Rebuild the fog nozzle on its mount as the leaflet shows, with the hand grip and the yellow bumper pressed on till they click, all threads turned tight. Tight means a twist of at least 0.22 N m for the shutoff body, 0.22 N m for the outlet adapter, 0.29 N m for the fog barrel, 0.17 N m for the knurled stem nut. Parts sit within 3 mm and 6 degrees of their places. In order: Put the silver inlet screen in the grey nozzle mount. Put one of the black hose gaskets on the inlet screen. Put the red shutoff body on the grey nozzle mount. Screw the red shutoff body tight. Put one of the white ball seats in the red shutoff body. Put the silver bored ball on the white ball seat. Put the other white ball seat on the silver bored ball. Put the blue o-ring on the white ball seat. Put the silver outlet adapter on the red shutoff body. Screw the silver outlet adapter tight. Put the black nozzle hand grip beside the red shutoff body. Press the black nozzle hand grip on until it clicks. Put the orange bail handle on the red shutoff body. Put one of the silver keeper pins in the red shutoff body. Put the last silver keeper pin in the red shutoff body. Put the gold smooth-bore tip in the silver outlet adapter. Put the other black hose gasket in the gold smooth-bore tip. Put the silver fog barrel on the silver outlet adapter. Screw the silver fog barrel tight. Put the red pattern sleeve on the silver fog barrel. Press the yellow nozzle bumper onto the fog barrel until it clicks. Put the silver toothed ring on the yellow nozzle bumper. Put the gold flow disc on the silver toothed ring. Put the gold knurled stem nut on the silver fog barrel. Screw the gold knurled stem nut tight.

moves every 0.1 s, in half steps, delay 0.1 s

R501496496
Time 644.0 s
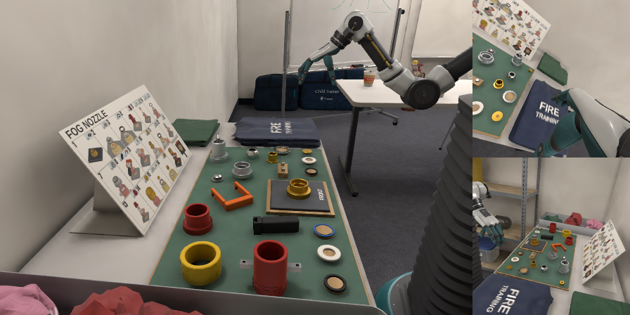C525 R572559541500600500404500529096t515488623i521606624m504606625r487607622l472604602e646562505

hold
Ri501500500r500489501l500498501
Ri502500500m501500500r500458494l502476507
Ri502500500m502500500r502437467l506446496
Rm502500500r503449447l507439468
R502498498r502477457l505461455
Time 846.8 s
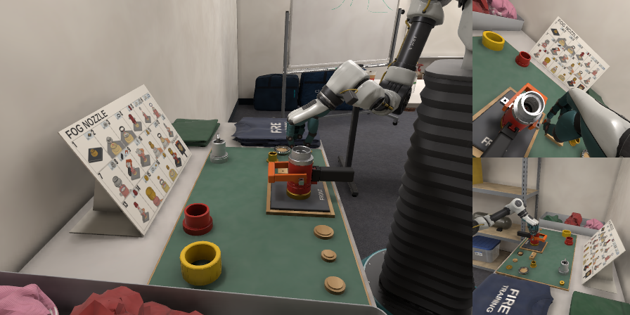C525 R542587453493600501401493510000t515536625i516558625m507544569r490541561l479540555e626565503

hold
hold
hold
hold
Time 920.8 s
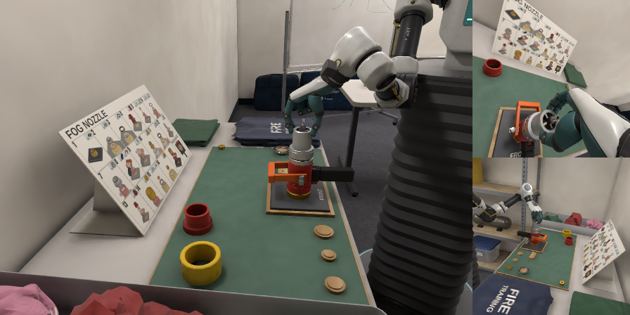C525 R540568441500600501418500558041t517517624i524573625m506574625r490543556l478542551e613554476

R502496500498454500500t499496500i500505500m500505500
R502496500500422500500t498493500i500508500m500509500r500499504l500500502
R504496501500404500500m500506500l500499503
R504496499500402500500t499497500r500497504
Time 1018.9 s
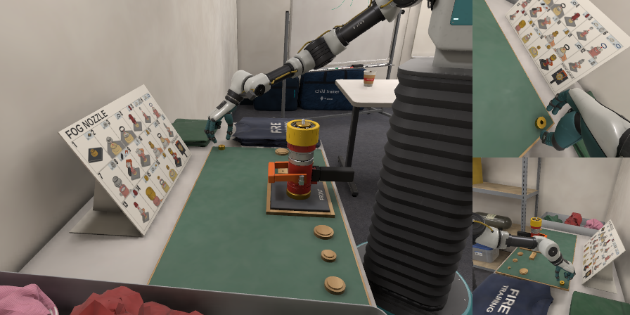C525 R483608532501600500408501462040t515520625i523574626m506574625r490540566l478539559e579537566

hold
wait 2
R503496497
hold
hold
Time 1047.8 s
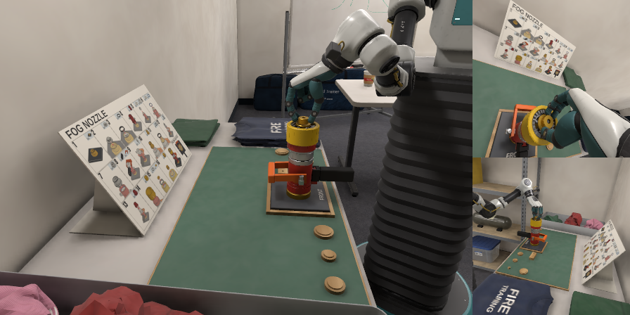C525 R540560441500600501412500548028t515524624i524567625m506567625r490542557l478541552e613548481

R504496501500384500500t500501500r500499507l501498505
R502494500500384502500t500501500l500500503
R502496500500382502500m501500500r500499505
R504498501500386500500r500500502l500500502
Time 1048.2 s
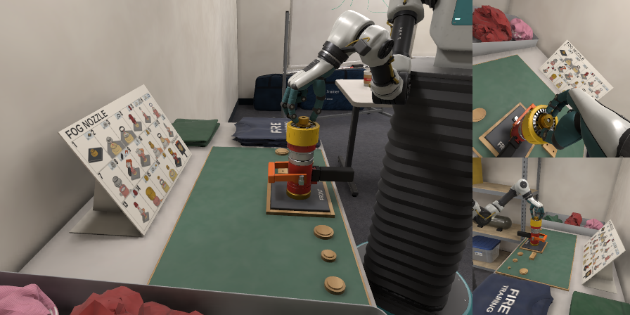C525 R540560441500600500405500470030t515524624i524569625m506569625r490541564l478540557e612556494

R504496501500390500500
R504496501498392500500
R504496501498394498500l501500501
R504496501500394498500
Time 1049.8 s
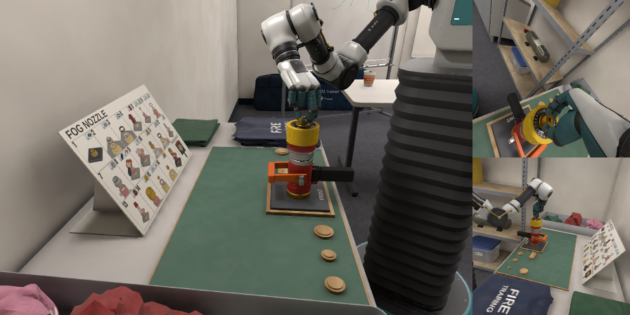C525 R540560441500600500524500403016t515532624i524562625m506563625r490540561l479539555e585549513

R502496498500612502500t503524491i498489496m499487495r500501497l500500498
R502496498500608500500t502519493i498491497m499490496l500500498
R500496500502606500500t502517495i498492498m500492497r500501497l500501498
R500496500502606500500t501515495i499493498
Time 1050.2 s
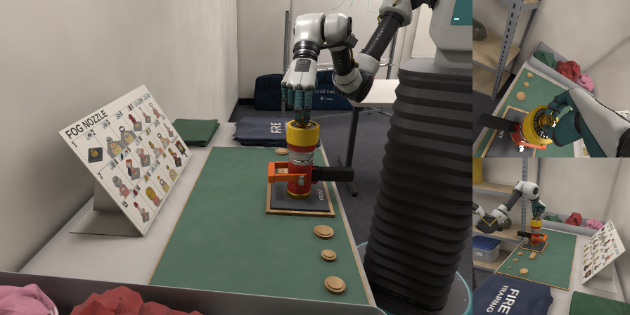C525 R540560441501600499449499414016t516531624i524562625m505563625r490541558l479540553e601557506

R500496500502608500500t500513496i499493498m500494497r500501498l500501499
R500498500502612500500t500510497i499495498m500495498l500501499
R502498502504616501500t500511497r499501499
R502496502504618501500t500513496r499501499l500501499
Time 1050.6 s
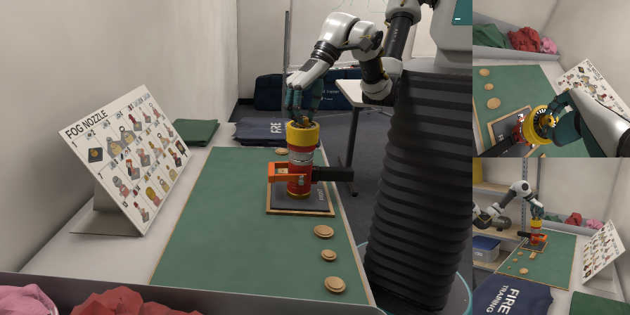C525 R540560441501600499403500474017t516530624i524562625m506562625r490542556l478541551e614555490

R502496502504618501500i499495499
R502496502502616500500t500516495i499493498m500493497
R501496504502584502500t500508498i499497499m500497499
Rt500499500i500501500m500501500
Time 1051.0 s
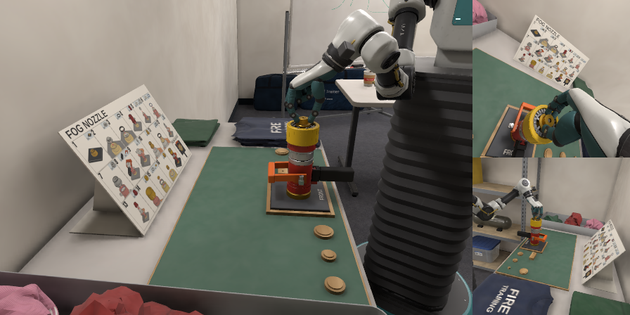C525 R540560441500600500414500552017t516530624i524562625m506562625r490543556l478542551e612546479

R501496504500504500500t500498500i500503500m500503500
R501496504500492500500t500496500i500505500m500505500
R503498503500464500500
R504498499500424500500
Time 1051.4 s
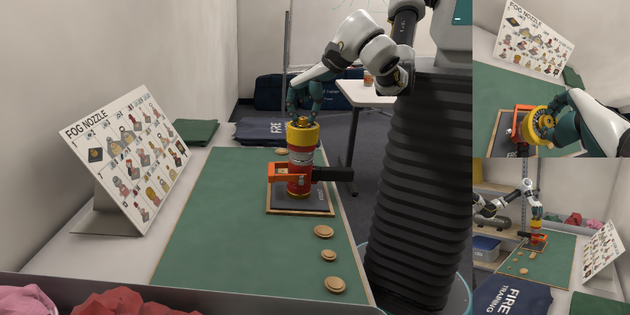C525 R540560441500600501417500555025t516526624i524566625m506566625r490543556l478542551e612547480

R504498499498394500500
R504496501498386500500i500501500m500501500r500499502l501498502
R504496501500384502500m500502500r500498506l501497504
R502496498500384502500i500502500r500499505l500499504
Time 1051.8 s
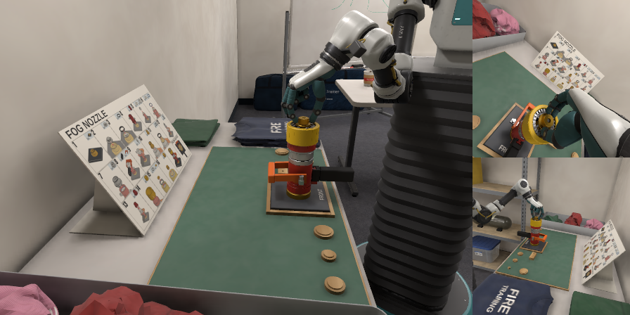C525 R540560441501600500401501487028t516525624i524568625m506568625r490542557l478541552e614555491

R502496498500384500500t499499500r500499503l500499503
R502496500500388500500r501498503
R504496501498394500500r501498504l501500502
R506496501498394498500r500499503l501500502
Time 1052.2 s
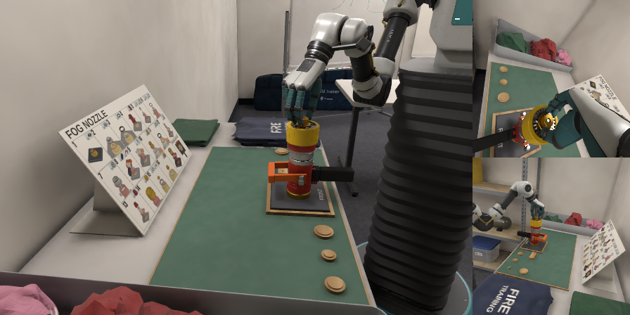C525 R540560441499600501440500420030t515524624i524569625m506569625r490540562l478539556e599557507

R506494501500392498500
R504496501500388498500r500501501l500500502
R502496500498386498500t500505500i500497500m500496500r500501502l500500502
R502496502498386498500l500500502
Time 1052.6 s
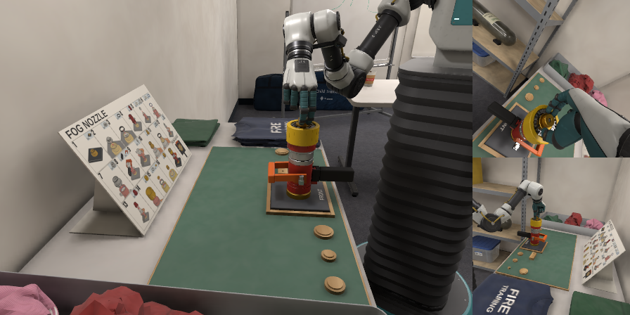C525 R540560441499600501513501401030t515524624i524569625m506569625r490540565l479539558e584548512

R502494502498398498500m500496500
R504494501498442498500t500504500i500497500m500496500
R504496501500484500500i500497501m500501500
R503496503500506500500t500499500
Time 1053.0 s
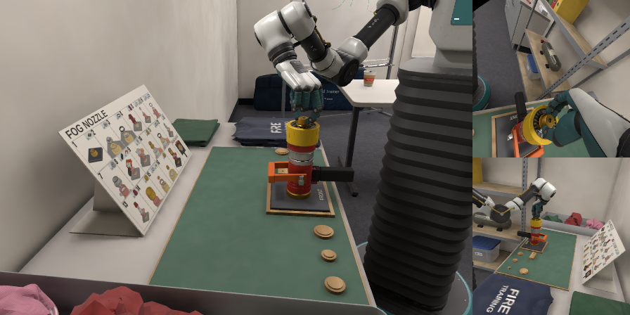C525 R540560441501600499564499423021t515529625i524565625m506564625r490540566l479539559e579541505

R503496503500522500500t500502499i500501500m500499500
R502498500502560500500t501513496i499496498m500492498r500500498l500500498
R502498498502596500500t502522493i499492497m499488496r500500497l501500497
R502498498500614500500t502522492i499491497m499487495
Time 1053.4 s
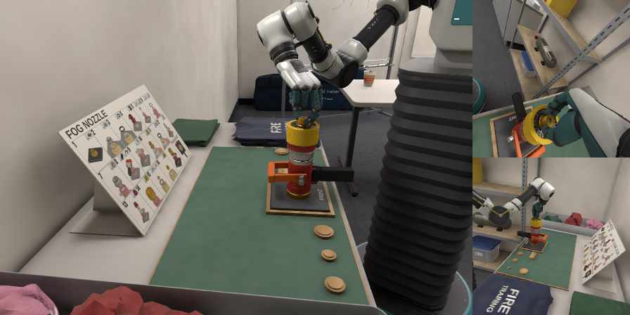C525 R540560441500600500540500408018t515532624i523563625m506565625r490540565l478539558e582546511

R504496499500616502500t503524492i498490497m499486495r500500497l501501497
R502496498500610502500t503526490i498488496m500486494r500500497
R500498498500608502500t503527489i498487496m500485494r500500497l500500498
R500498498500606500500t502525490i498488496m500486494r500500497l500500498
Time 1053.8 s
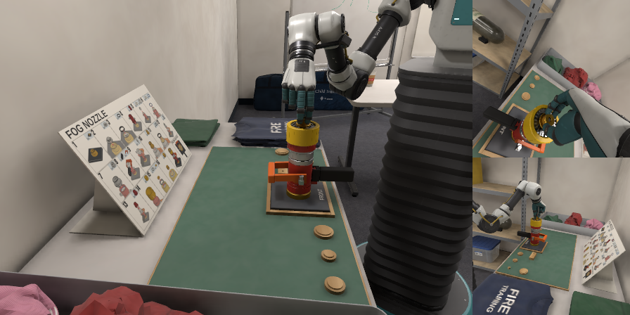C525 R540560441500600500462500407016t516533624i524563625m506564625r490540562l479540555e597556509

R500498498502606500500t501522492i498491497m500488495l500500498
R500498500502610500500t501519493i498492498m500489496r500501497l500501498
R498498500502612500500t501518494i498493498m499490496l500501498
R498498500504616501500t500516494i499494498m499491496
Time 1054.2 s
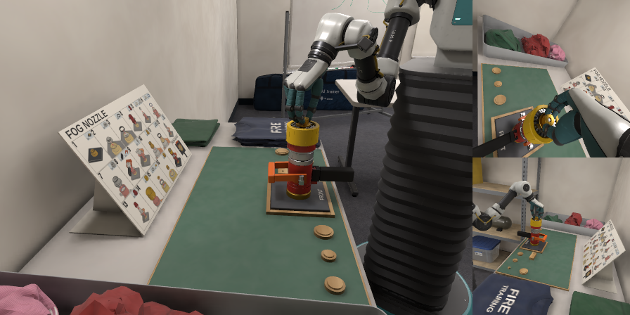C525 R541560441500600499409500459016t516532624i524563625m507564625r490540558l479540552e613556493

R498498502504616501500t500514495i499495498m500492497r499501498l500501499
R500498502502618500500m500494497
R499498504502616500500t500517494m500493497r500501499
R501496504502580500500t501523492i498493498m499490496r500502499
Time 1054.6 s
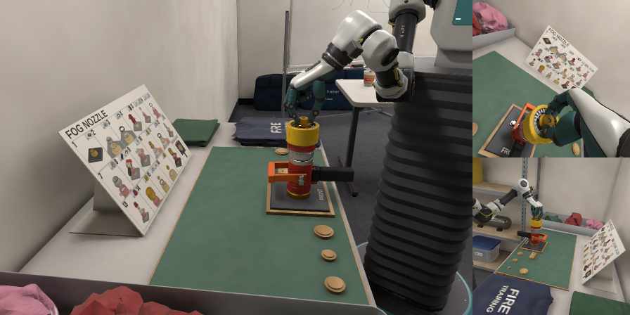C525 R540560441500600499408500539017t515531624i524562624m506563625r490541556l478542551e613548480

R501496504502536500500t502527489i498491497m500488495
Rt503528489i498490497
R501496506
R501496506502500498500t502523492i499492498m499490496
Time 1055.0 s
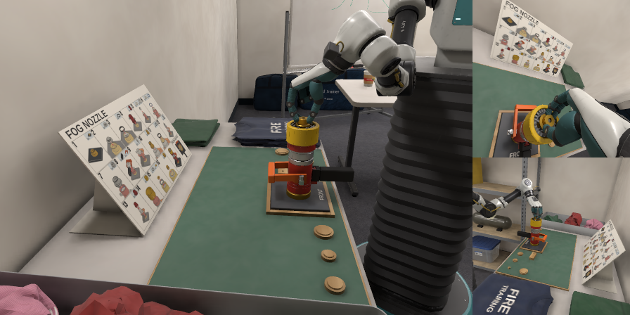C525 R540560441499600499421500561016t515531624i523562624m507563625r490543556l478542551e612545478

R501496504502498498500t501510497i500497499m499496498
R501498504502494498500t500499500i500501500m500501500
R501498504500490498500t500497500i500503500m501503500
R501498504500488498500t499496500i499505500m501505500
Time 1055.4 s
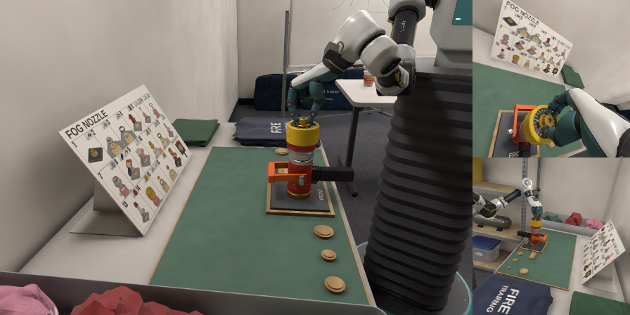C525 R540560441499600500419500559019t516529624i524563625m506563625r490543556l478542551e612545479

R502498502502460498500m500504500
R504498501502424500500i500501500
R504498499500400500500
R504496501500396500500
